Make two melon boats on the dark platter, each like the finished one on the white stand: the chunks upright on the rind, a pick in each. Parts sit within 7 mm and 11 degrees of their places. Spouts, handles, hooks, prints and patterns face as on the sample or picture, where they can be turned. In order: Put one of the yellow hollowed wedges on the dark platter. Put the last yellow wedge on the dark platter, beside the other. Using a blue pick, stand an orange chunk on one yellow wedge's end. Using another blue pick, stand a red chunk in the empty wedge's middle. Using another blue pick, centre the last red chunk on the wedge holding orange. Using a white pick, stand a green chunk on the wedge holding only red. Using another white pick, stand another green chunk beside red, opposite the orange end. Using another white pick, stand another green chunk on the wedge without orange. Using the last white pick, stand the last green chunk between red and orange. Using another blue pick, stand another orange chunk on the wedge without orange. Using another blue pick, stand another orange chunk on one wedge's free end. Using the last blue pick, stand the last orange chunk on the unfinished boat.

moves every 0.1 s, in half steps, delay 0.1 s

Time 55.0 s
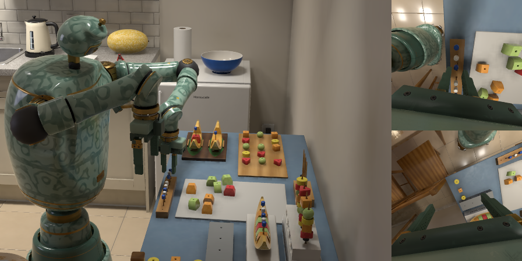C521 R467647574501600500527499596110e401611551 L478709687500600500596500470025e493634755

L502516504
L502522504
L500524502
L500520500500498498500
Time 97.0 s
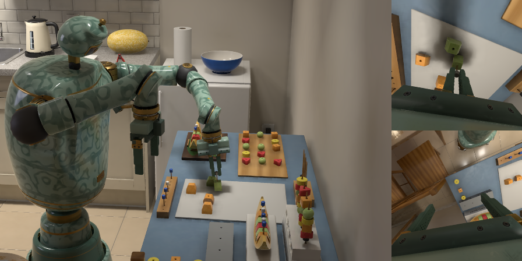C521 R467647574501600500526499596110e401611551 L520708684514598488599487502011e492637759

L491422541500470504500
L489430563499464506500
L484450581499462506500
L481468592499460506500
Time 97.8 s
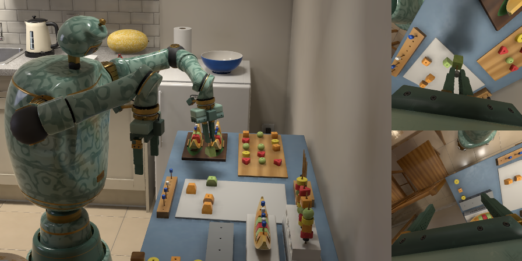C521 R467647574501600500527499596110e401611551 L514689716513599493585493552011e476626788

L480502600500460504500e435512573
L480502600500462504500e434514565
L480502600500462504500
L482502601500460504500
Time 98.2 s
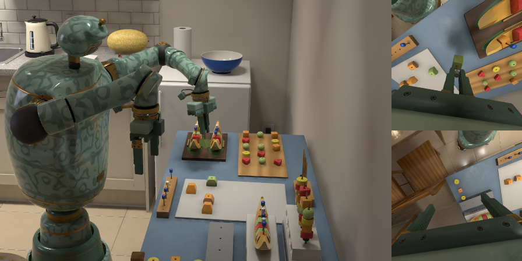C521 R467647574501600500526499596110e401612551 L510689738512599495566496575011e461629803

L482502601500460504500
L480502600500462502500
L482504601500462502500
L482508599500460502500
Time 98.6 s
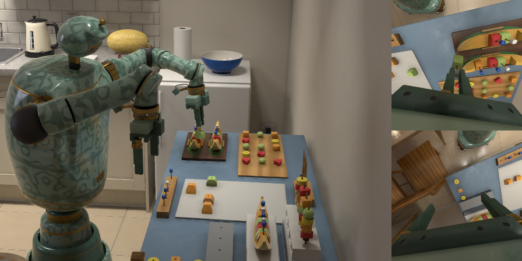C521 R467647574501600500526499596110e401612551 L506690760512599497542498591011e445636812

L483516593500460502500
L484524583500464502500
L489528557502472500500
L495528530502482500500
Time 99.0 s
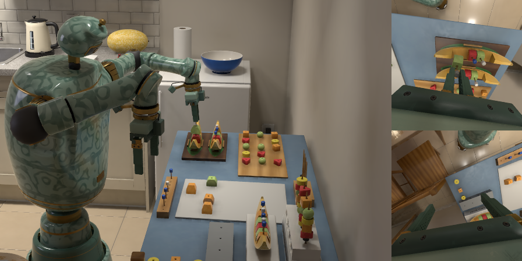C521 R467647574501600500526499596110e401612551 L502694779511599499515499599011e433640816

L499516510500492500500
L500504502
hold
hold
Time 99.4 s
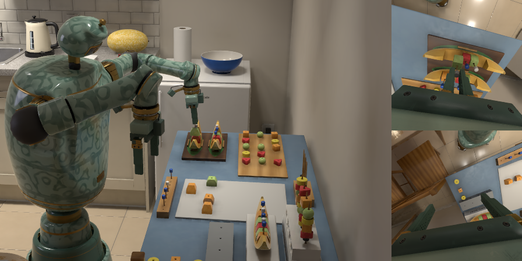C521 R467647574501600500526499596110e401612551 L502697781511599500509499600011e432640816

L500508500502500496500
L500518498503498494500
L500526498
L500528500500500498500
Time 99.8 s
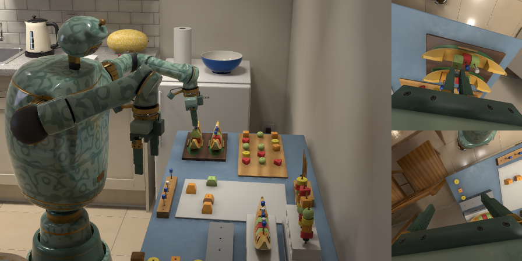C521 R467647574501600500526499596110e401612551 L502700781513599502508497600011e432640816

L500530502
L500530500
L500522500
L498512500500500500507
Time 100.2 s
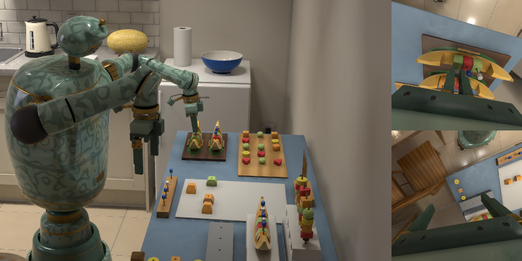C521 R467647574501600500526499596110e401612551 L502707781514599502508497600011e433640816

hold
L500500500
hold
hold
hold
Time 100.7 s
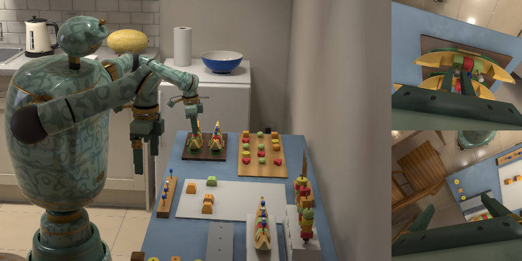C521 R467647574501600500526499596110e401612551 L502708781514599502508497600018e433640816

L498484500
L498466498
L495454487500504500500
L491450471502508500507
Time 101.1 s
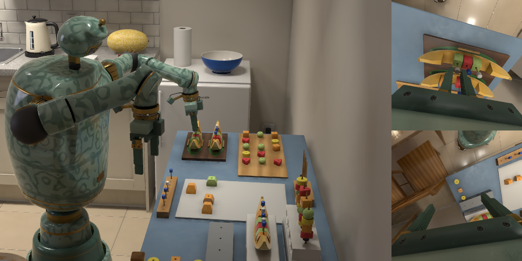C521 R467647574501600500527499596110e401612551 L501702780514599501509497600018e432640816

L485456442504518502500
L480468415504528504500
L475482400504534504500
L474490396504538504500
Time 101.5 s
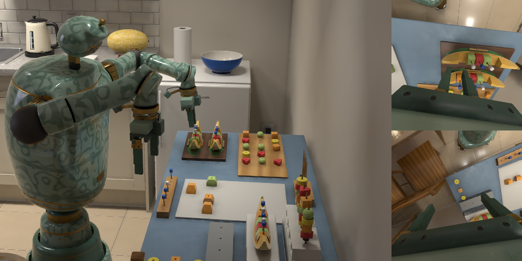C521 R467647574501600500527499596110e401611551 L498694765513599502525495597025e437638815

Re500502500 L472496396503538506500e576472467
L472500396503538506500e585464460
L474500394504538504500
L474504394502538504500
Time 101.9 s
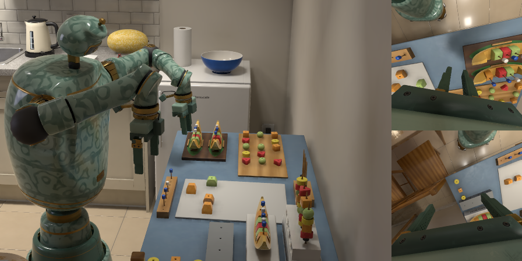C521 R467647574501600500526500596110e401612551 L493694742509600502552493585025e454632808

L472506394502538504500
L472506396502538504500
L474508394499540506500
L474510392499540506500
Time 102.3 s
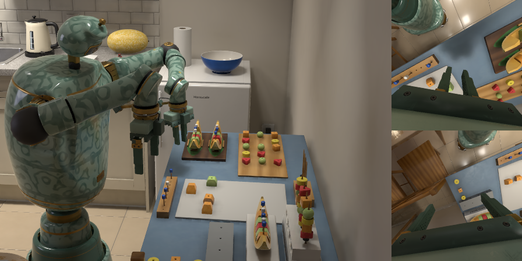C521 R467647574501600500526500596110e401612551 L488695719507600502574494567025e474626791

L476512394500538504500
L474514394500538504500
L476518394500538504500
L476524396498538504500
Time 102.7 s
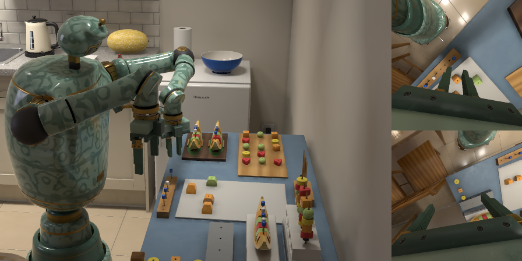C521 R467647574501600500526500596110e401612551 L482699693503600502592496539025e490626762

L479532405498538504500
L481538421498534504500
L488538448498524504500
L495532473498516502500
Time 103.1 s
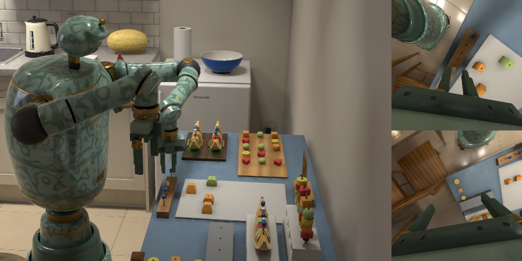C521 R467647574501600500526499596110e401612551 L478706676501600501599499515025e494633744

L499518490
L500506496498502500500
hold
hold
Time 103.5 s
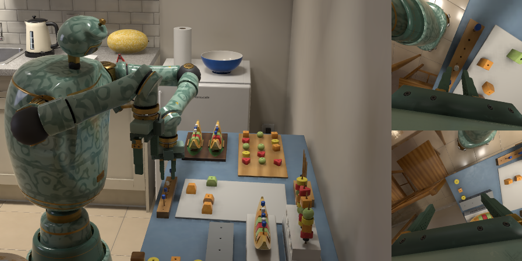C521 R467647574501600500526499596110e401612551 L478709674500600500599500512025e494635742

L500506504
L499512506498500500500
L500518504
L500520502
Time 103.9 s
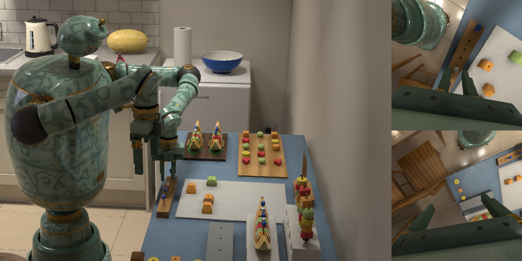C521 R467647574501600500527499596110e401612551 L478711675500600499599500512025e494637743

L500518500
L500514500
L500508502
hold
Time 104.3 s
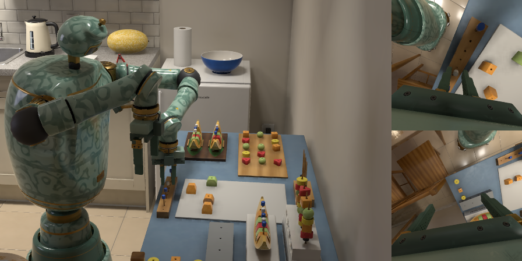C521 R467647574501600500527499596110e401612551 L478715675500600499599500512025e494640743

hold
L500498500500500500484
hold
hold
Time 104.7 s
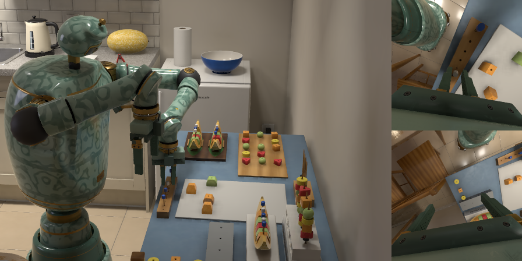C521 R467647574501600500527499596110e401612551 L478715675500600499599500512011e494640744

hold
hold
L498500500500500500497
L498500500500500500506
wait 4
L500484502
L500468502
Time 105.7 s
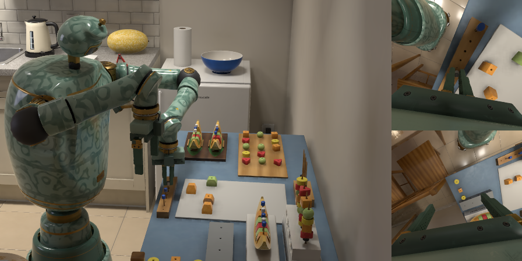C521 R467647574501600500526499596110e401612551 L478714675500600500599500512011e494639744

L504452502
L511442507502500500500
L534440516504500500500
L559450525506498499500
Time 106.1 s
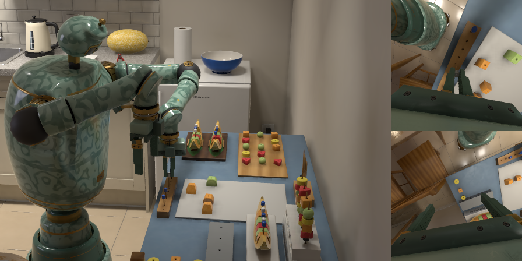C521 R467647574501600500527499596110e401612551 L479705676500600500599500512011e494633745

L577468533508498499500
L588482537508498499500
L596494539508496497500
L596502539510496497500
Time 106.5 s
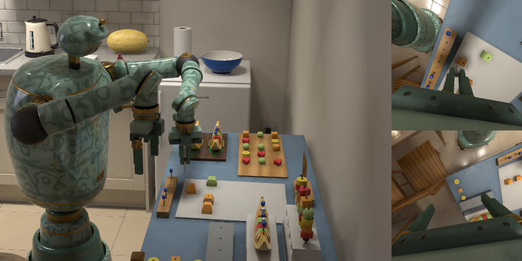C521 R467647574501600500526499596110e401612551 L495697683500600505599499513011e493628751

L586514538510498497500
L571522532508498497500
L546528523
L523528513504500498500
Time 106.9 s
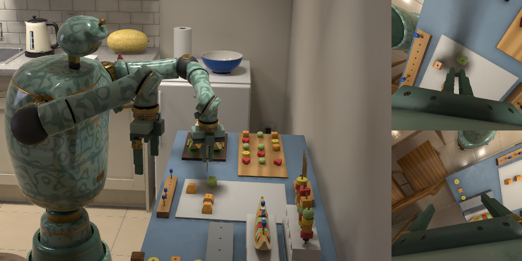C521 R467647574501600500527499596110e401612551 L515700692501599512599497516011e493631753

L507516505
hold
L498500500
hold
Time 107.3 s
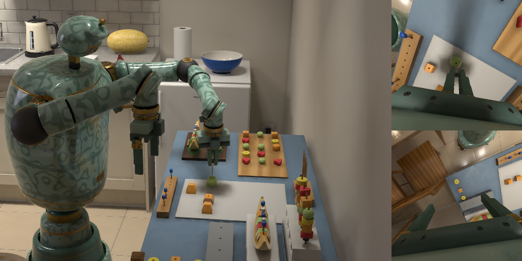C521 R467647574501600500527499596110e401612551 L517703693501599514599497515011e493633752

hold
hold
L498506502502500498500
L498512502504500498500
L498518502
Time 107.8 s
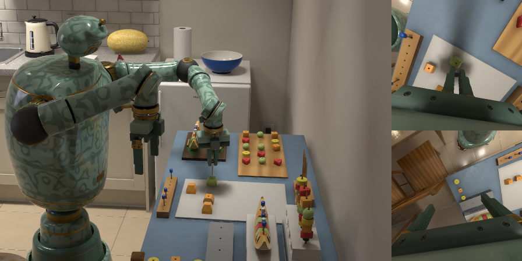C521 R467647574501600500527499596110e401612551 L517704693502599515599496515011e493633752

L500522502
L500524502
L500522504
L500522504
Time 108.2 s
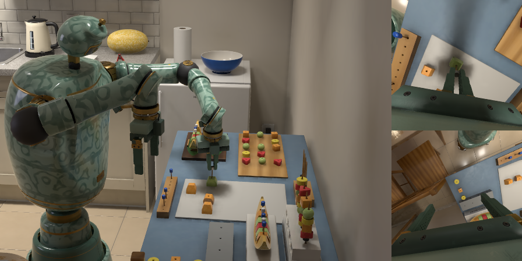C521 R467647574501600500526499596110e401612551 L517709694502599516599496515011e493636751

L500520504
hold
L500506502
hold
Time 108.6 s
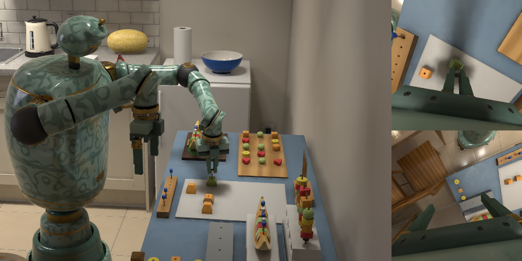C521 R467647574501600500527499596110e401612551 L517711694502599516599496515011e493637751

hold
L500492504
L501476512
L504458535
L503450561
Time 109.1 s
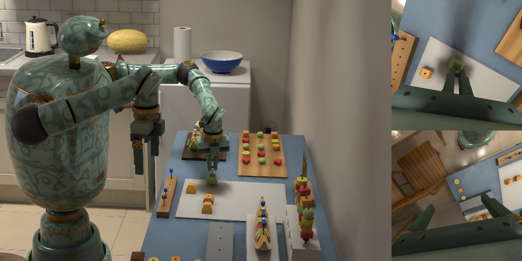C521 R467647574501600500526499596110e401612551 L517707697502599516599496515011e493634755

L505450581498500500500
L507454593496500502500
L509458596
L509460598498498502500
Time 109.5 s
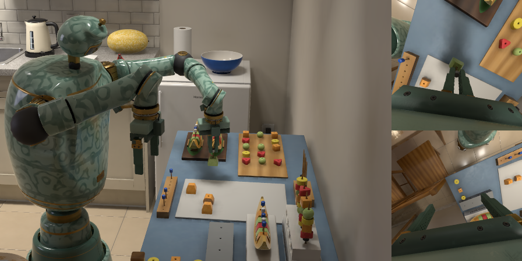C521 R467647574501600500526499596110e401612551 L518698714502599513599496515011e488630769

L508462600496498502500
L508464600496500502500
L510466600496500500500
L509468598498498500500
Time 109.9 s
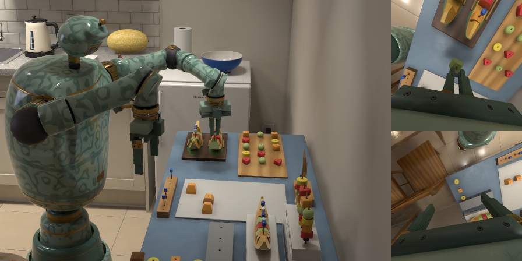C521 R467647574501600500527499596110e401612551 L520690736501600510599498516011e478629787

L508470600498498502500
L510472602496500502500
L510478602496500502500
L510484602
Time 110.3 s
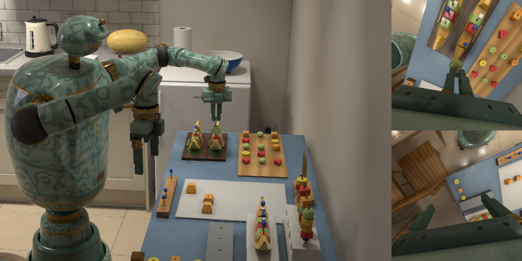C521 R467647574501600500527499596110e401612551 L522684758500600506599499517011e467630799

L509496594498498500500
L509508582
L506520553500500500500
L503524525500500500500
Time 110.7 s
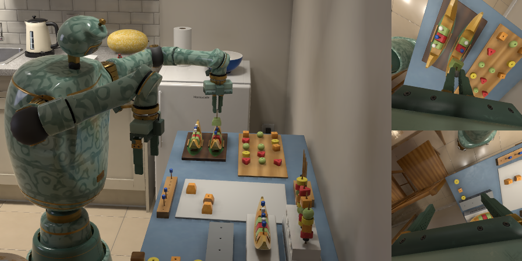C521 R467647574501600500527499596110e401612551 L524685778499600504598501517011e458632805

L501516508
hold
hold
hold
L496512498496500498500
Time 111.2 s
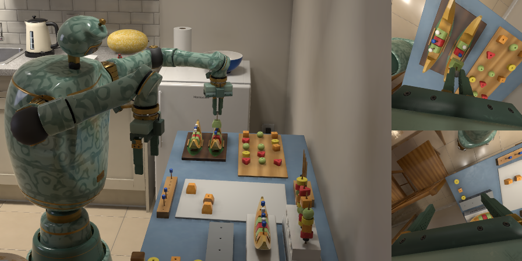C521 R467647574501600500527499596110e401612551 L524687779499600504598500517011e458633806

L495528495494500497500
L496538498
L498542500
L500544500
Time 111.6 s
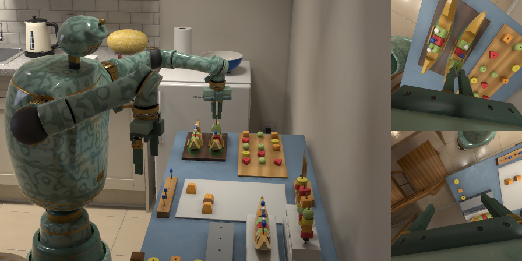C521 R467647574501600500526499596110e401612551 L523692779500600502598500517011e457634806

L500546500
L498546500
L498544500
L500530500
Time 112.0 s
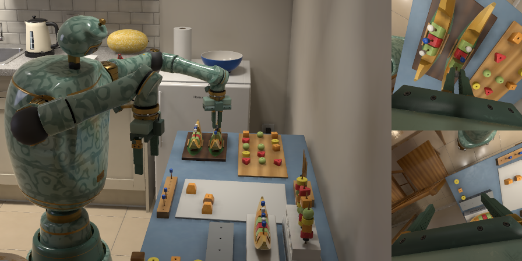C521 R467647574501600500526499596110e401612551 L523704779500600502598500517011e458637806

L500514500500500500510
L498504500500500500507
L498500500
hold
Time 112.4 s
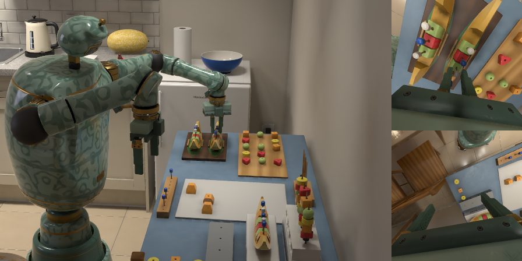C521 R467647574501600500526499596110e401612551 L523707779500600502598500517018e458638806

hold
hold
L498482500
L498464498
L491452487e496484504
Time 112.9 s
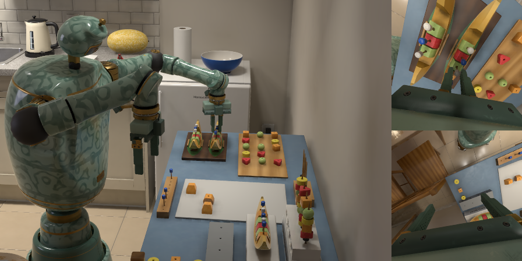C521 R467647574501600500527499596110e401612551 L523703779500600502599500517018e457637806

L481450470500500500508e491482505
L465460441
L451476418
L445488405498502502500
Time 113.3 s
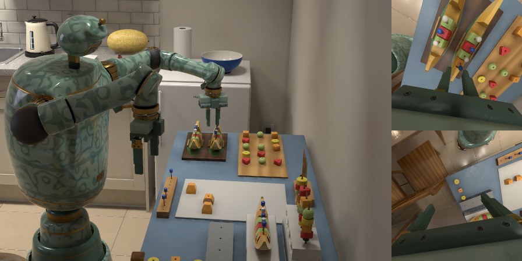C521 R467647574501600500527500596110e401612551 L517695767501600502598499517026e457634806

L443496403
L443504403498502502500
L443508401
L443510401498504502500e542490469
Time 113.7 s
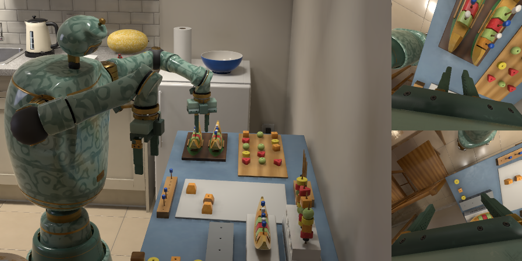C521 R467647574501600500527500596110e401612551 L506695748501600501599499516026e460634804

L443512403
L443514403
L443516403498502502500
L443520403498504502500
